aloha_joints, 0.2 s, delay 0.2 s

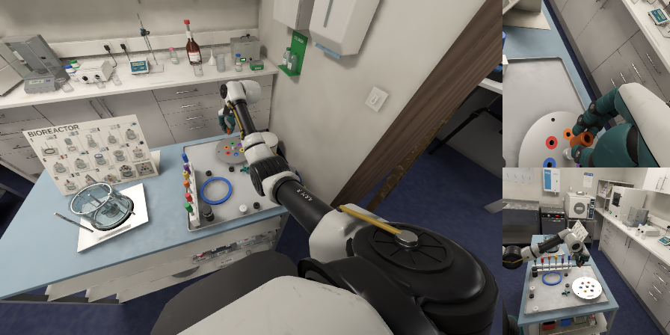R joints 55 3 63 21 -85 -28, 670 -204 211, -1 0 -100, 86 50 -1, 9, tips 15 33 124, 24 56 126, 6 59 125, -10 43 56, -22 42 51. Torso joints 449. Base. Head -25 50. Camera 63 -36 688, 58 -27 -77, -42 -91 0
[0.952, 0.056, 1.095, 0.361, -1.489, -0.490, 0.09, 0.015, 0.033, 0.124, 0.024, 0.056, 0.126, 0.006, 0.059, 0.125, -0.010, 0.043, 0.056, -0.022, 0.042, 0.051, 0.449, 0.000, 0.000, 0.000, -0.437, 0.871]

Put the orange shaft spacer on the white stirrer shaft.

[0.953, 0.055, 1.093, 0.360, -1.488, -0.491, 0.00, 0.016, 0.042, 0.122, 0.022, 0.050, 0.124, 0.006, 0.056, 0.123, -0.010, 0.043, 0.056, -0.021, 0.041, 0.052, 0.449, 0.000, 0.000, 0.019, -0.435, 0.872]
